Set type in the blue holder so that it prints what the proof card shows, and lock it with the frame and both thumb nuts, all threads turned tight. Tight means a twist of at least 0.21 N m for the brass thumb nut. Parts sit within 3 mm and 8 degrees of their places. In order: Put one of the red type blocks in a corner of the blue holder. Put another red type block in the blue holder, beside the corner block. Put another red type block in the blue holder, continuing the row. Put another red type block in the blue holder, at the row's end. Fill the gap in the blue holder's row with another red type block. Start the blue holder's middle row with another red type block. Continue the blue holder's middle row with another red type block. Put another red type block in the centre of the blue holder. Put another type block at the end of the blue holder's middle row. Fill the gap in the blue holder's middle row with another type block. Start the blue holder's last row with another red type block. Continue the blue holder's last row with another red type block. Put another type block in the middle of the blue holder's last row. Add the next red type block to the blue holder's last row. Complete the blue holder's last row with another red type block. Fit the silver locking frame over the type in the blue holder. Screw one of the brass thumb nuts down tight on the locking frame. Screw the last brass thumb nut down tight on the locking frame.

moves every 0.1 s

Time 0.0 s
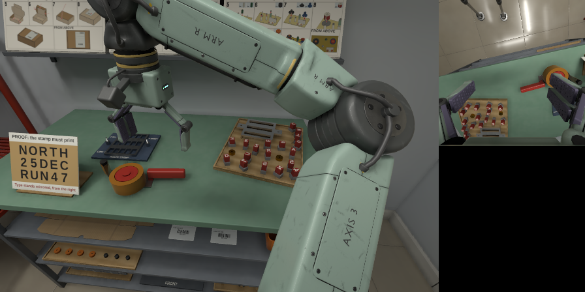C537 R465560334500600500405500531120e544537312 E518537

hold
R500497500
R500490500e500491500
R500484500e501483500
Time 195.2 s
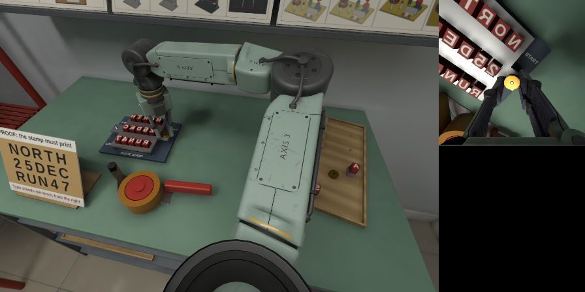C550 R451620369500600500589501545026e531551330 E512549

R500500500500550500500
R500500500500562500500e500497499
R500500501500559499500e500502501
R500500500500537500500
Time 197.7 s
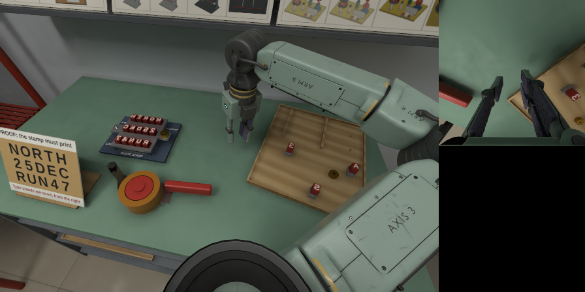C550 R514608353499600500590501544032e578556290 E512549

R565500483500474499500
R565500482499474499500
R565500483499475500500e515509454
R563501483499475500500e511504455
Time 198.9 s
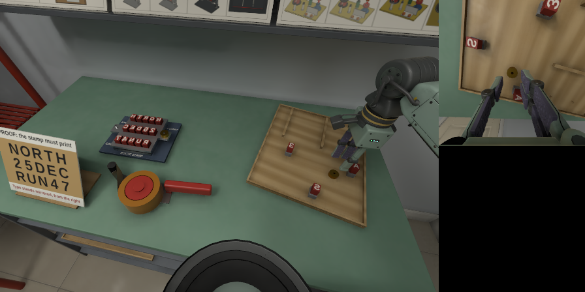C550 R583612334500600499516501599032e590566246 E512549

hold
hold
hold
hold
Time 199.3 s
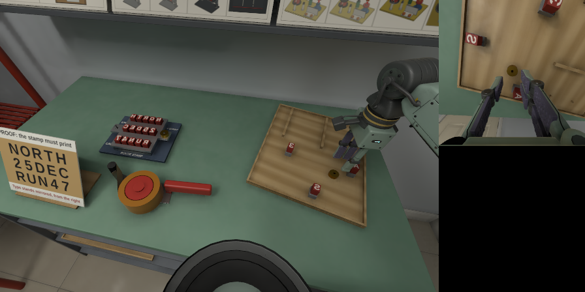C550 R583612334500600499515501599032e590566246 E512549

R500513500500500500504
R500526500
R500531500
R500527501
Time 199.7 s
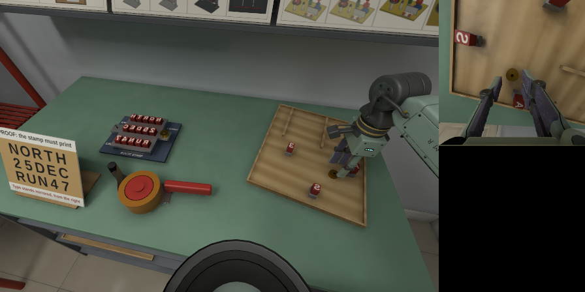C550 R583621334500600499515501599036e591570245 E512549

R500520500
R499514500
R500506500501500500500
hold
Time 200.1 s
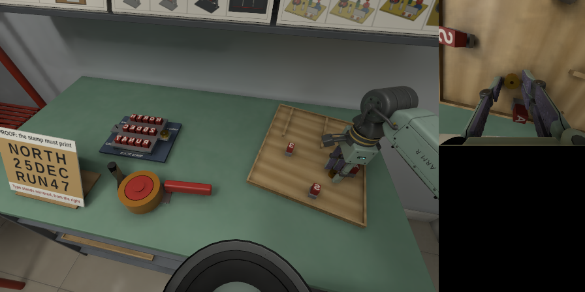C550 R583627334500600500515500599036e591573245 E512549

hold
hold
R500500500500500500486
hold
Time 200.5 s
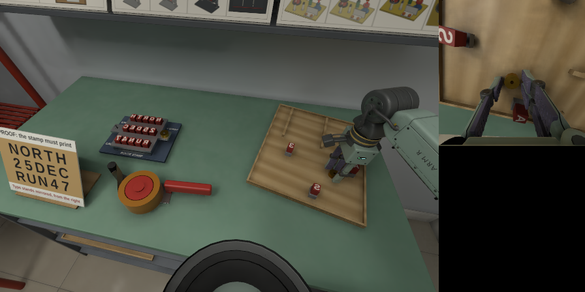C550 R583627334500600500515500599032e591573244 E512549

hold
hold
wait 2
R500499500500500500495
R500490500
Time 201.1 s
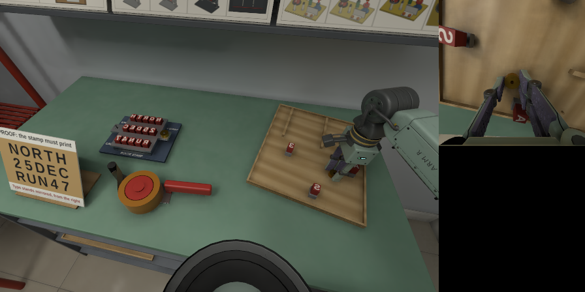C550 R583627334500600500515500599026e591573244 E512549

R499477500
R497464501500499500500
R491457502500496500500
R471466507499487500500e496469512
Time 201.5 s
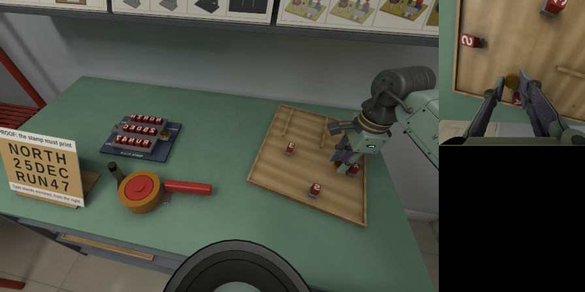C550 R581613335500600500513500599026e590566245 E512549

R449480513499479500500e496473521
R437493516500474500500e497486529
R436498516500472501500
R437500516500472501500
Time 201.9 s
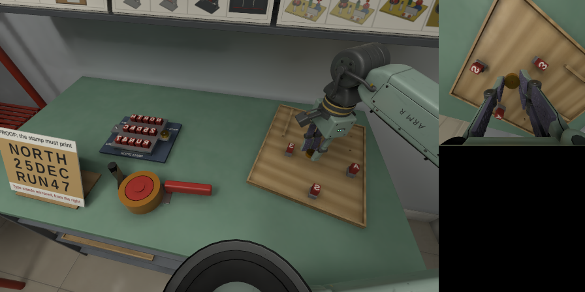C550 R558608340501600500478500598026e589559256 E512549

R435501516500472501500
R436501516500473501500
R437500516500473501500
R436500516500473501500
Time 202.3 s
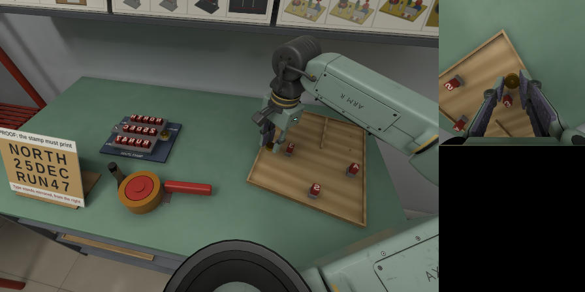C550 R531609347500600500441501581026e585559276 E512549

R437500516500473500500
R435500516500472500500
R437500516500473501500
R437500516501473501500
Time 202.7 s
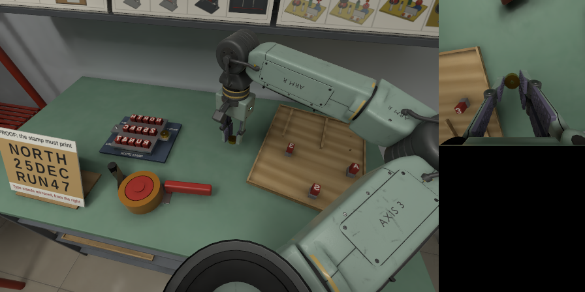C550 R504609354501600499414501551026e573558299 E512549

R437500516501473501500
R436500516501473501500
R436499517500473501500
R438500516500473500500
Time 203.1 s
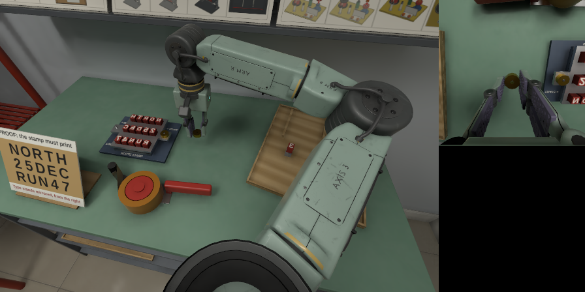C550 R477608361500600499401500514026e555558318 E512549

R437500516501473500500
R437500516501473501500
R436499516501473501500
R437500516501473501500
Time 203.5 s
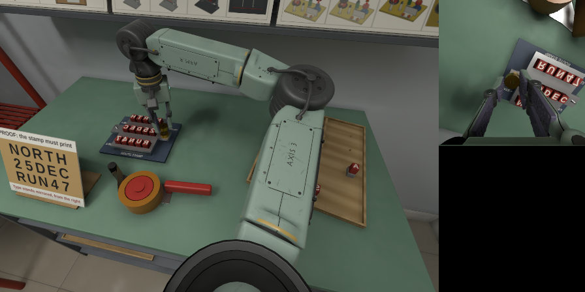C550 R449608367501600499403500474026e531559332 E512549

R437500516501473501500
R438500517501473500500
R437501517501473500500
R441503515501475501500
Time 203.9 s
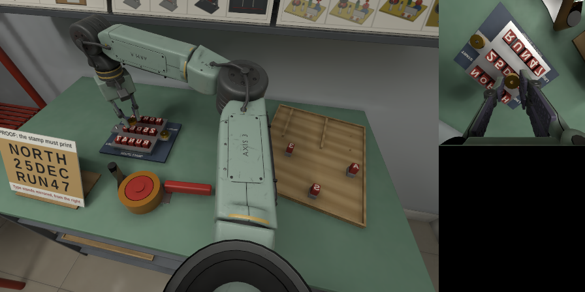C550 R423609374501600499421500438026e503560338 E512549

R450506513501479501500
R467513509501486501500
R485518506501493501500
R497513504501498501500
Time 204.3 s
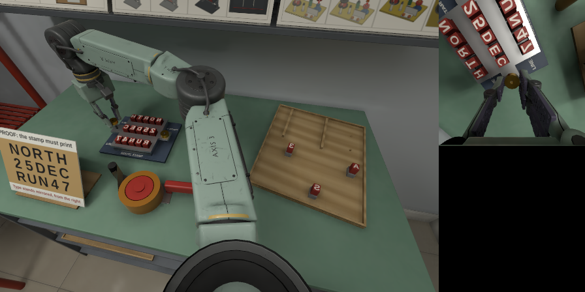C550 R408613377500600500437500422026e488563337 E512549

hold
R501500500
R501500500
hold
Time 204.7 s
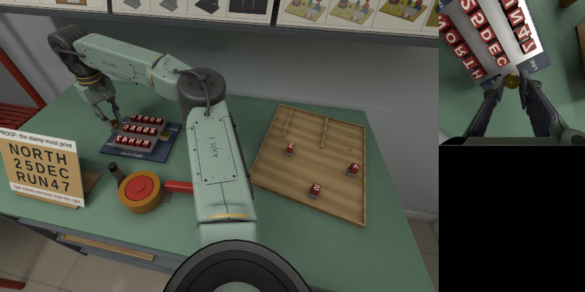C550 R408615378500600500437500422026e488564337 E512549

R500503501
R500505500
R500506500
R500505500
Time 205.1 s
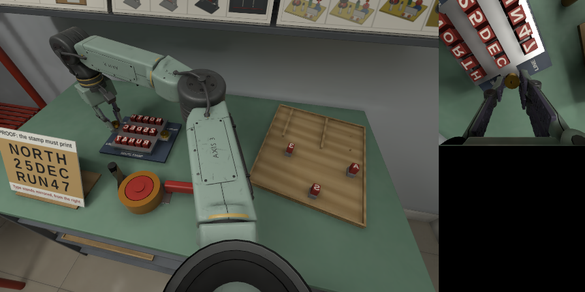C550 R408616378500600500437500422026e488565337 E512549

R500504500
R500504500
R500504500
R500503500
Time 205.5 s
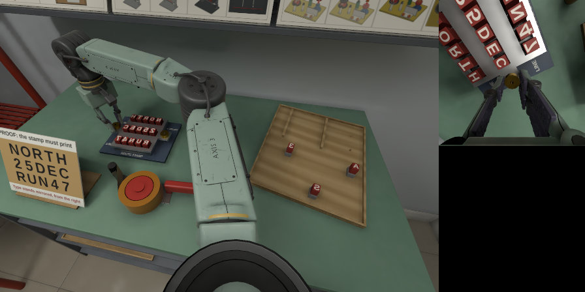C550 R407618378500600500437500422026e488566338 E512549

R500502500
hold
hold
R500501500500524500500
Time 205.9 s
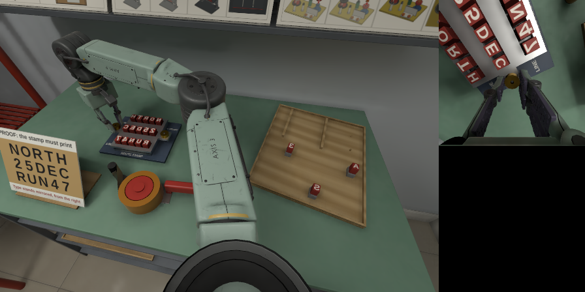C550 R407619378500600500434500425026e488566338 E512549

R500501500500549500500
R500501499500559500500
R500501499500560500500
R500501499500561500500
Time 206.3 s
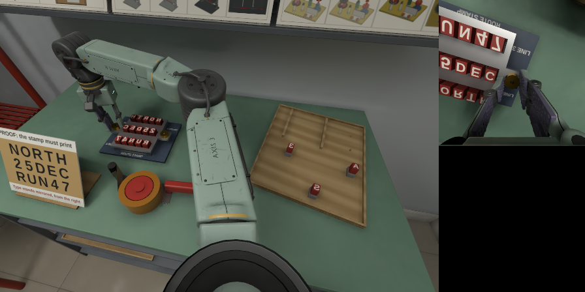C550 R407619378500600500400500500026e488565338 E512549

R500501499500561500500
R500501499500561500500
R500501500500561500500
R499501500500561500500
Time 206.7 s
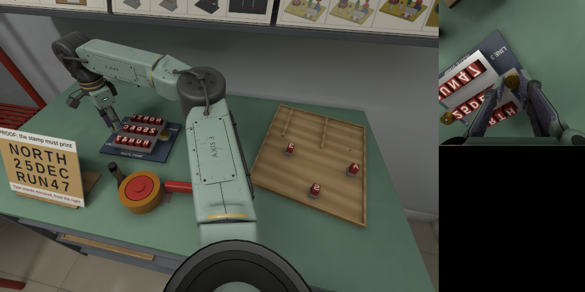C550 R408619378500600500437500578026e488563337 E512549

R499501500500560500500
R499500500500560500500
R499500500500556500500
R499500500500536500500
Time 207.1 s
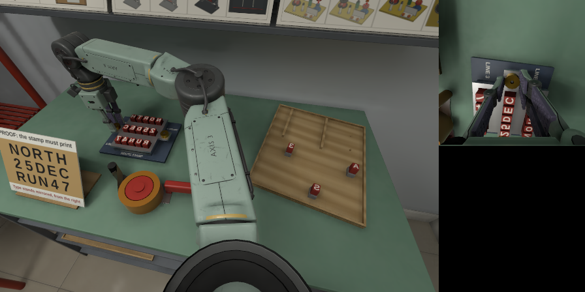C550 R407619377500600500513500599026e488562337 E512549

R500500500500514500500
hold
hold
R499501500500500501510
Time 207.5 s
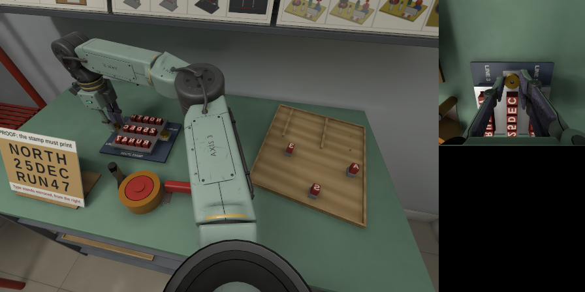C550 R408619377500600500519500598026e488562337 E512549

R499501500500500501503
R498500501
R489499504
R480500506
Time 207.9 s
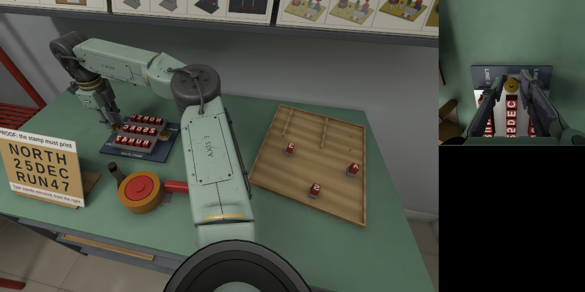C550 R404619378500600500519500598030e486562337 E512549

R483501502
R497500496
R523499492
R542499490500500500500
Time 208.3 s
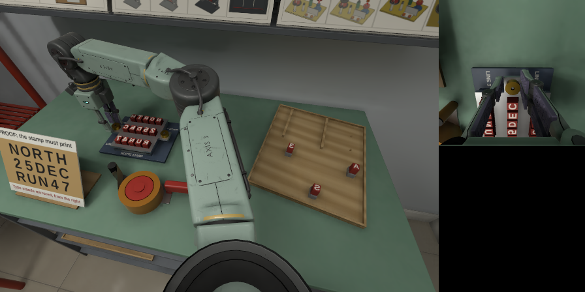C550 R407619377500600500518500598030e486562336 E512549

R535499495
R511500502
R479501508
R459501510
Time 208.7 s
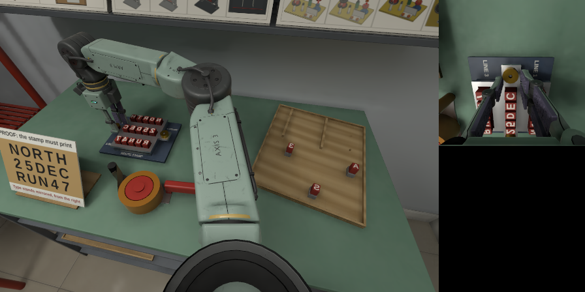C550 R407619378500600499518501598030e491562337 E512549

R464500504
R488500497
R522500491
R542499490
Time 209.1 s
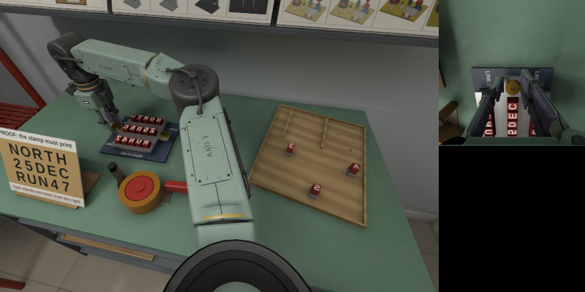C550 R407619377500600500518500598030e485562336 E512549

R535499495
R511499502
R479501508
R459502509
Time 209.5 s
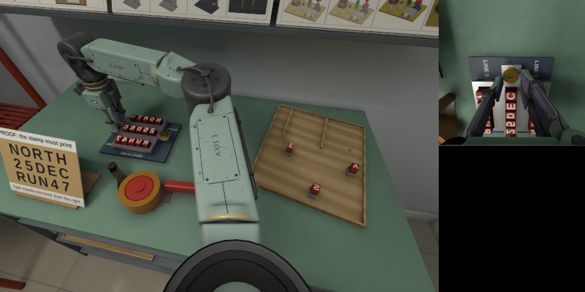C550 R407619378500600499518501598030e491562337 E512549

R465501504
R489501497
R522499492
R542499490
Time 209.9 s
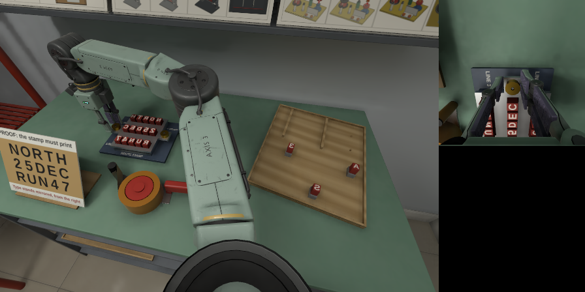C550 R407619377500600500518500598030e485562336 E512549

R535499495
R512499502
R479500508
R459501509
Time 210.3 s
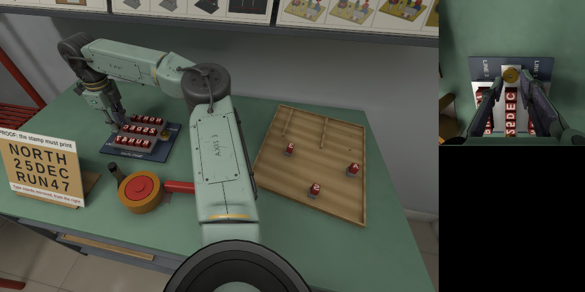C550 R407619378500600499518501598031e491562337 E512549

R465501504
R489501497
R522500492
R542499490
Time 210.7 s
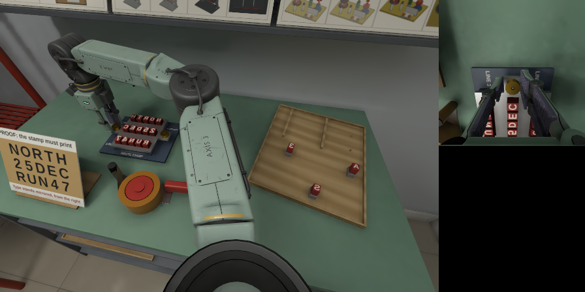C550 R407620377500600500518500598030e485562336 E512549

R535499495
R511499502
R478500508
R459501510
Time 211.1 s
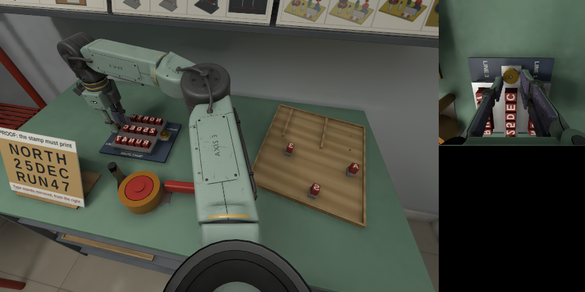C550 R407619378500600499518501598030e490562337 E512549

R467501508
R487501504
hold
hold
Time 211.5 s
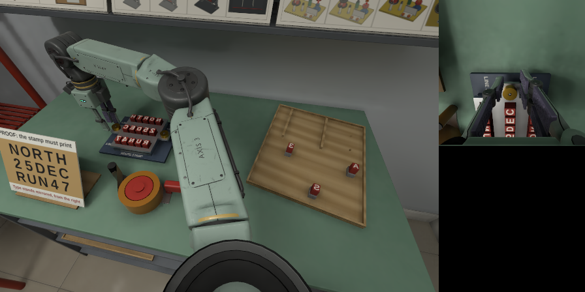C550 R401619380500600500519500598029e480563336 E512549

R499500496
R503500492
R523499490
R541499490
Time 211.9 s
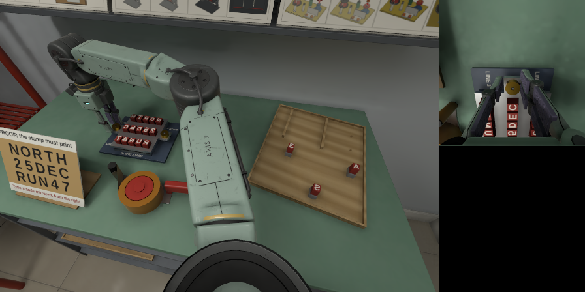C550 R407620377500600501518499598030e486562336 E512549

R535499495
R512499502
R479500508
R459501509
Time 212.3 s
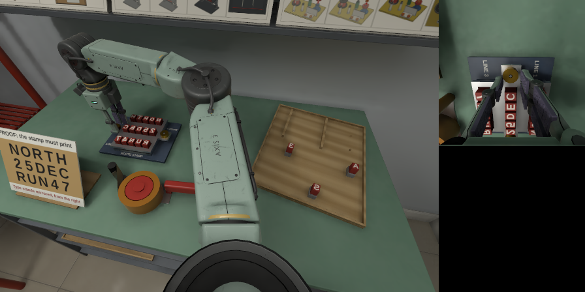C550 R407619378500600499518501598030e491562337 E512549

R464501504
R489501497
R522500492
R542499490
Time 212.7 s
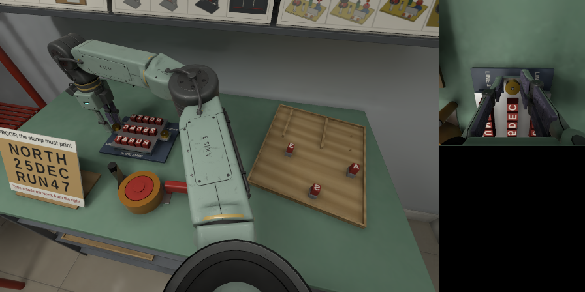C550 R407620377500600500518500598030e485562336 E512549

R535499494
R512500502
R479500509
R459501510
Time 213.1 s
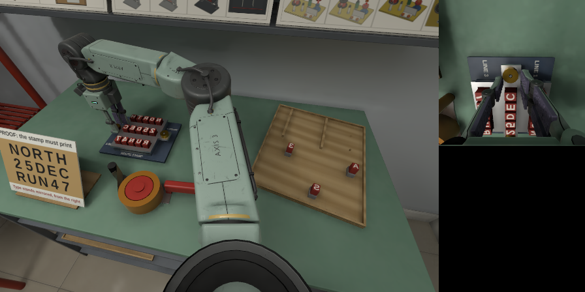C550 R407620378500600499518501598031e491562337 E512549

R464500504
R489500497
R522500492
R542500490e551498507
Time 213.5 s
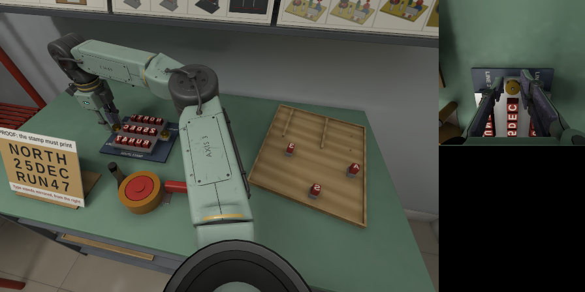C550 R407620377500600500518500598031e485562336 E512549

R536500494
R513500502
R479500509
R459501510
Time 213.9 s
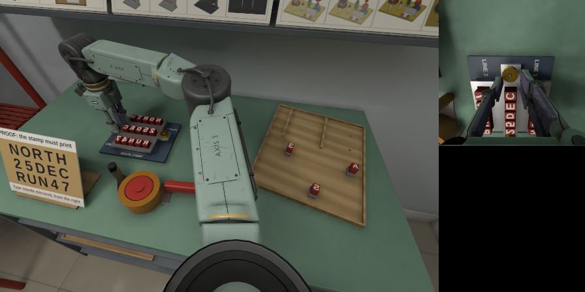C550 R408620378501600499518501598031e491562338 E512549

R463501504
R485502498
R521500492
R542499489
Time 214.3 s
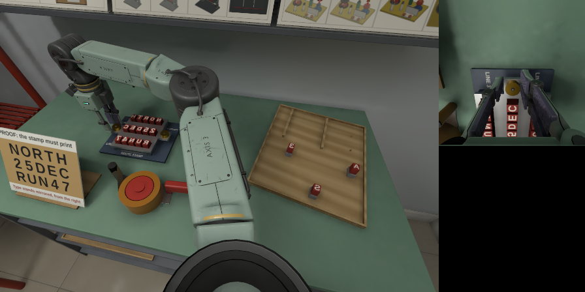C550 R407620377499600501518499598031e485563337 E512549

R537499494
R518500501498497498500
R492499504498475499500
R479501503499457499500
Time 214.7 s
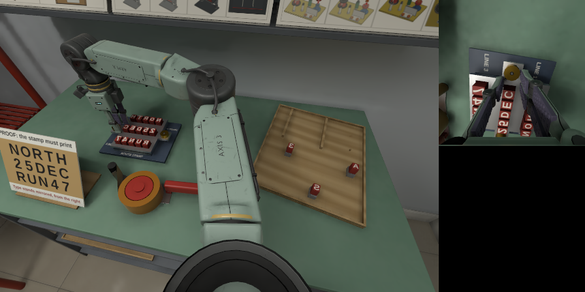C550 R410620377499600500495500600030e493562338 E512549

R483500501500467499500
R493500499500486500500
R500500500
hold
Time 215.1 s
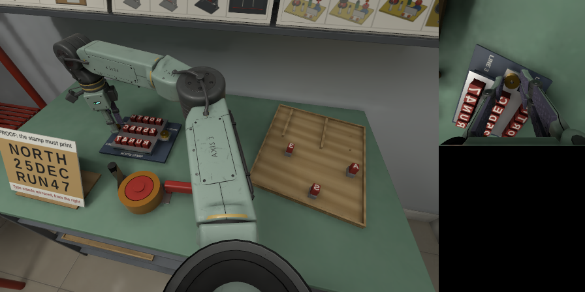C550 R408620377500600500474500597029e488563337 E512549

R499500500500496500503
R500500500500475500500
R500500500500453500500
R500500500500441500500
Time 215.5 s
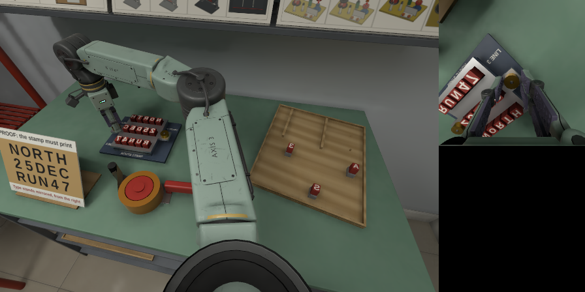C550 R408620378500600500443500582032e488564337 E512549

R500500500500442500500
R500500500500462500500
hold
hold
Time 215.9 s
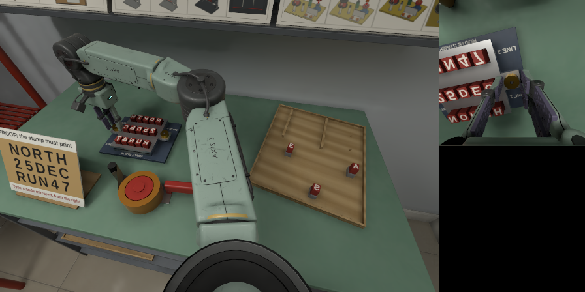C550 R407620377500600500408500540032e488565337 E512549

hold
R501500500500500500486
hold
hold
hold
